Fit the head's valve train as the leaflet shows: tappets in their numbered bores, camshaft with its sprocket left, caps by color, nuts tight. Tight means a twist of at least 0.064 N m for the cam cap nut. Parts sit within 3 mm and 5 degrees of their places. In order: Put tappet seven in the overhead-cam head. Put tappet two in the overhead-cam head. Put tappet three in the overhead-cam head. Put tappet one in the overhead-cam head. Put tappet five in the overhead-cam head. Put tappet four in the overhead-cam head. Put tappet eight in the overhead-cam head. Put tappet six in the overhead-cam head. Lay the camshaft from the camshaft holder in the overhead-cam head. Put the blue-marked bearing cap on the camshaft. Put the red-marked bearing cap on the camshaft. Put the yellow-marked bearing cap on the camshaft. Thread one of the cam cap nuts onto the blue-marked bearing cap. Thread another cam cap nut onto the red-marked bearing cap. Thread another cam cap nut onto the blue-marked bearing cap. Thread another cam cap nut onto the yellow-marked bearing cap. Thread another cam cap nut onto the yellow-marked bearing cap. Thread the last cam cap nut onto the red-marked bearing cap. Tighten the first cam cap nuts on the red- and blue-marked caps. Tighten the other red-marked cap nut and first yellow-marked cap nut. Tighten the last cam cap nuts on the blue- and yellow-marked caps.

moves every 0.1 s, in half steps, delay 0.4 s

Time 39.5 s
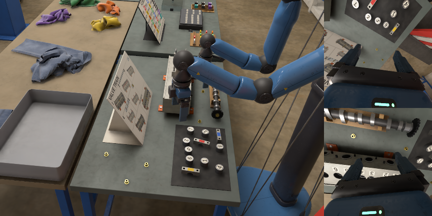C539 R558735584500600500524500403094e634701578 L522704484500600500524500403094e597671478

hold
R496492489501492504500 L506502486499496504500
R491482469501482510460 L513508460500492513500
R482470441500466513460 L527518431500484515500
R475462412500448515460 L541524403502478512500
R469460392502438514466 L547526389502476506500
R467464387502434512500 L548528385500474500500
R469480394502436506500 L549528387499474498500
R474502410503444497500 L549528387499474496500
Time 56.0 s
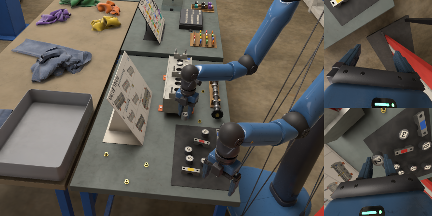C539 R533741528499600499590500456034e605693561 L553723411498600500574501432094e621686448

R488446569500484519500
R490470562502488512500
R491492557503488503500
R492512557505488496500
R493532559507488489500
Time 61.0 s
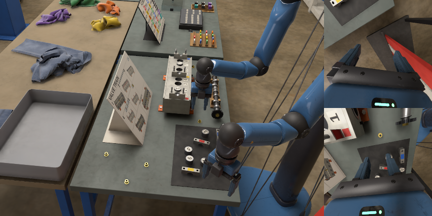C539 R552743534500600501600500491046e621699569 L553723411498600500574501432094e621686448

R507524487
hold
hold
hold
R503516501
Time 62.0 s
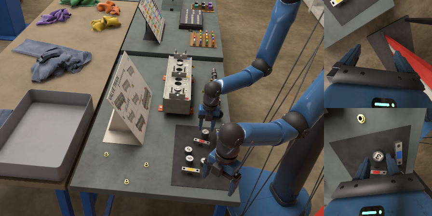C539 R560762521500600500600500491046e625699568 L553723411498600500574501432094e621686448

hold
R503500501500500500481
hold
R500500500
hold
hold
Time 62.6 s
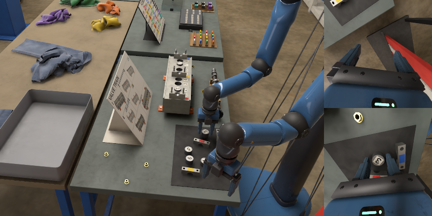C539 R560767521500600500600500491046e625699568 L553723411498600500574501432094e621686448

hold
hold
R500500500500500500490
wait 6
R496474508
R491446519
R480424544
R468412566
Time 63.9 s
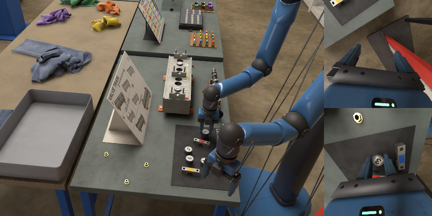C539 R560767522500600500600500491034e625699568 L553723411498600500574501432094e621686448

R464408578
R461410583
R458410586499500504500
R455412585499500511500
R458420580500500519500
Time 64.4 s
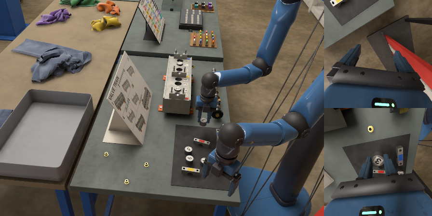C539 R556751530500600500600500491034e625700570 L553723411498600500574501432094e621686448

R460432575498500521500
R464460568500500515500
R468488564
R464514578505500494500
R459528597506500486500
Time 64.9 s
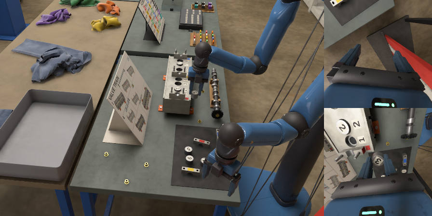C539 R545728553492600498599508491034e621699573 L553723411498600500574501432094e621686448

R456536602502500480500
R460538594500500481500
R471538570
R485536540503500497500
R495520516
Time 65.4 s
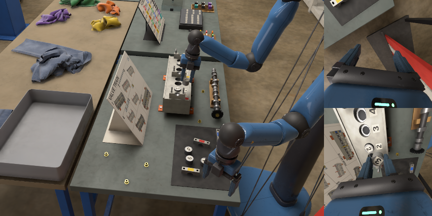C539 R535726574491600500599509492034e614698577 L554723411498600500574501432094e621686448

hold
hold
hold
R500508500
R501514502
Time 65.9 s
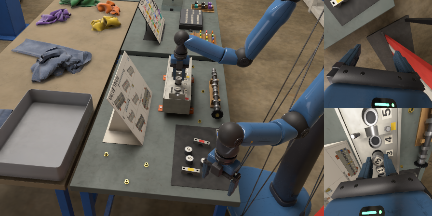C539 R528735590501600500600499492034e605694581 L553723411498600499574501432094e621686448

R501516502
R500518500
R500522500
R502522499
R500514500
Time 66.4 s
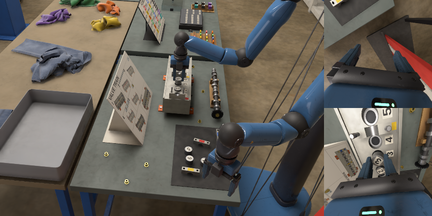C539 R528736590500600501600500492034e605695581 L553723411498600500574501432094e621686448

R500504500
hold
hold
R500502500500500500514
R500502500500500500512
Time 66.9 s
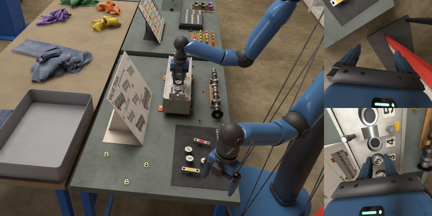C539 R528742590500600501600500492034e606695581 L553723411498600500574501432094e621686448

hold
hold
hold
hold
hold
hold
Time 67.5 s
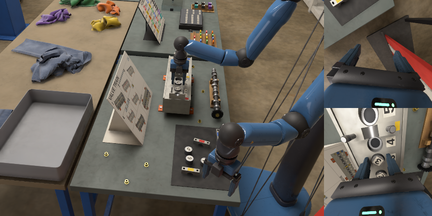C539 R528742590500600500600500492046e606695581 L553723411498600500574501432094e621686448

R503480484
R510462464
R516452436
R521448412498500501500
R520446397499500509500
R520448395498500515500
R518458404497500516500
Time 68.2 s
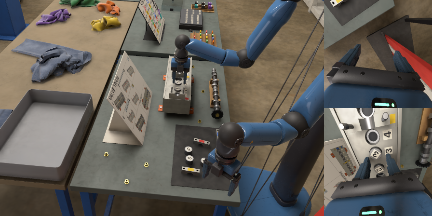C539 R529737585500600501600500492046e607695580 L553723411498600499574501432094e621686448

R518472415495500510500
R517492426
R516512430498500494500
R521530418500500487500
R526540402502500485500
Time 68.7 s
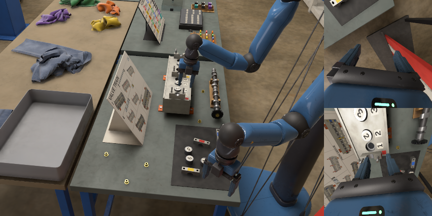C539 R534724558490599499599510492046e612697573 L553723410498600500574501432094e621686448

R528546393502500487500
R527546391502500493500
R525546392
R525546392
R525544392497500499500
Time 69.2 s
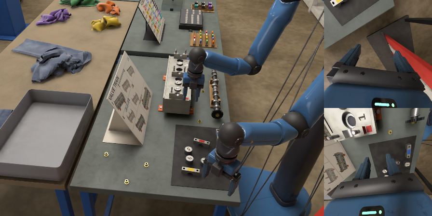C539 R540730535498600500600502491046e612696566 L553723411498600499574501432094e621686448

R525546392
R523546392498500501500
R523546392
R522544397
R520542408
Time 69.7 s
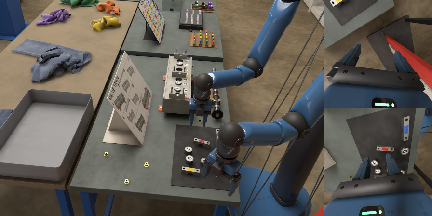C539 R547743505500600501600500491046e609693555 L553723411498600499574501432094e621686448

R515538435
R508532460
R503520482
hold
hold
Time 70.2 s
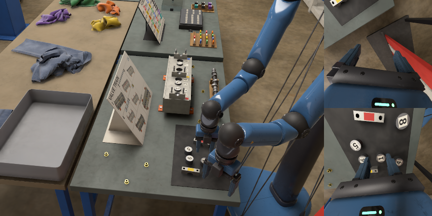C539 R553756478500600501600500491046e605685539 L553723410498600500574501432094e621686448

hold
R499514503
R499530503
R500534500
R500528500
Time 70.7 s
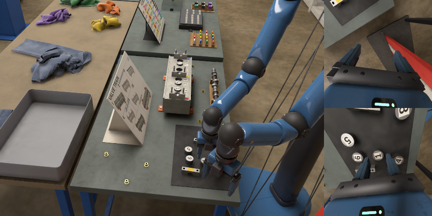C539 R554760475500600500600500491046e603682534 L553723411498600500574501432094e621686448

R500514500
R501504502
hold
R501500502500500500481
R500498500
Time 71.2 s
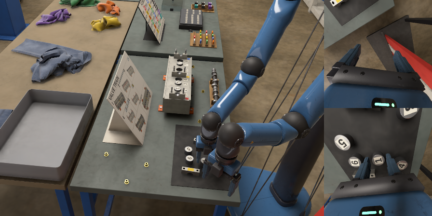C539 R554767475500600500600500491046e602680533 L553723411498600500574501432094e621686448

hold
hold
hold
hold
hold
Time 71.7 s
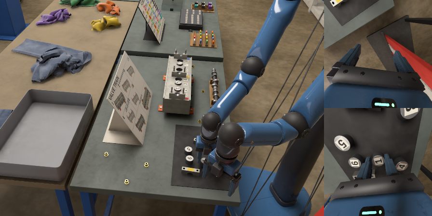C539 R554767475500600500600500491034e602680533 L553723411498600500574501432094e621686448

R502500499500500500490
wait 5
R497476511
R492450528
R482436556
R474432585
R467434604
R465436609
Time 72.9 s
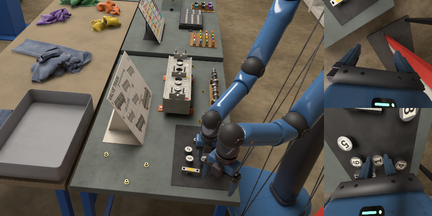C539 R553763477500600500600500491034e603682534 L553723410498600500574501432094e621686448

R467438609
R466438607
R466438607
R464436607
R465436609499500504500
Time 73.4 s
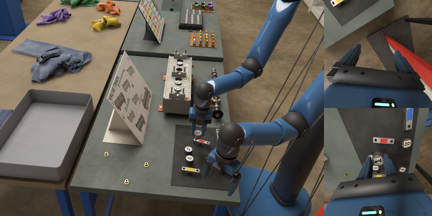C539 R546745501500600499600500491034e607691551 L553723411498600500574501432094e621686448

R463438610497500511500
R460438609497500518500
R461440604496500522500
R466452592498500520500
R472470580502500512500
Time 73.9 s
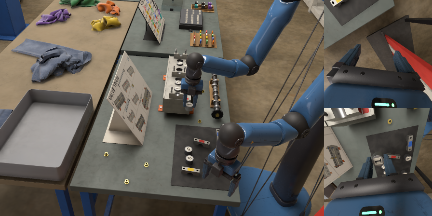C539 R536729530497600498600502491034e607694562 L553723411498600500574501432094e621686448

R477502574504500499500
R481532569507502487500
R489558552506502479500
R496570533505500475500
R498564515503500484500
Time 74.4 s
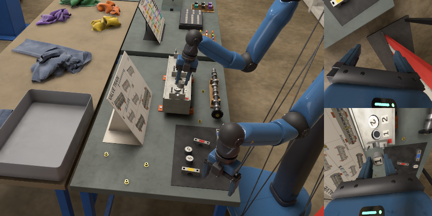C539 R528717556483599496598516491034e608695571 L554723411498600500574501432094e621686448

R501550504501500496500
R503528501
hold
hold
hold
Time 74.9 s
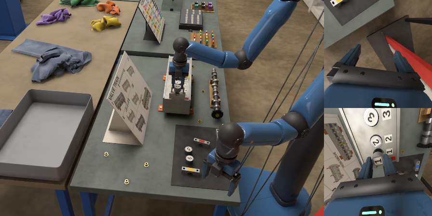C539 R525732566500600500600500491034e602693574 L553723411498600499574501432094e621686448

R500506500
R501512497
R501516497
R500518500
R501520502
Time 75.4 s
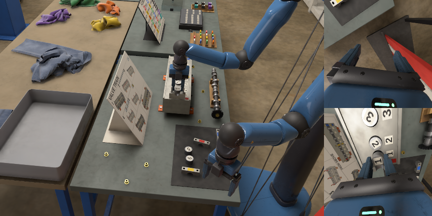C539 R526736566500600500600500491034e603694574 L553723411498600500574501432094e621686448

R502520499
R502514499
hold
hold
R500500500500500500514
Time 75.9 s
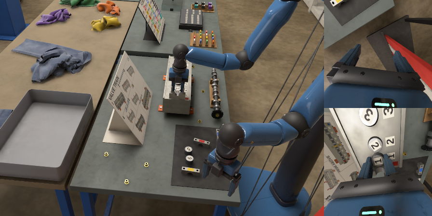C539 R526741566500600500600500491034e604694574 L553723411498600500574501432094e621686448

R500500500500500500512
hold
hold
hold
hold
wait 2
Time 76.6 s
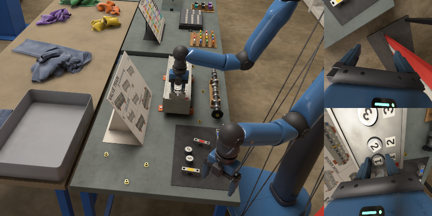C539 R526742566500600500600500491046e605694574 L553723411498600500574501432094e621686448

R500474500
R500446500
R499422496500500506500
R500412485498500513500
R503428468498500515500
R505454450498500513500
R509486434497500503500
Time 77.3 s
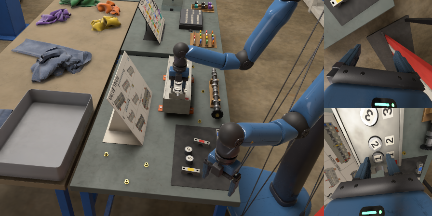C539 R526736566500600500600500491046e604694574 L553723411498600500574501432094e621686448

R513512421498500494500
R517536407502500485500
R520550397505500482500
R520556395503500489500
R520556395
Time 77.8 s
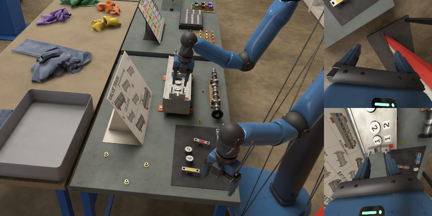C539 R527721555489599498599511491046e605694571 L554723411498600500574501432094e621686448

R519558393
R517558394
R517558394
R516558397
R515558405
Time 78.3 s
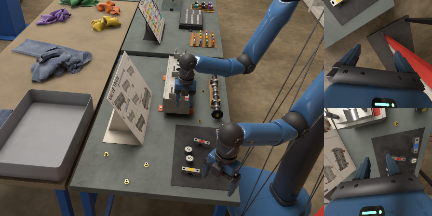C539 R531733531500600501600500491046e603692561 L553723411498600499574501432094e621686448

R512556419
R508550445
R504540472
R501522491
L501498502
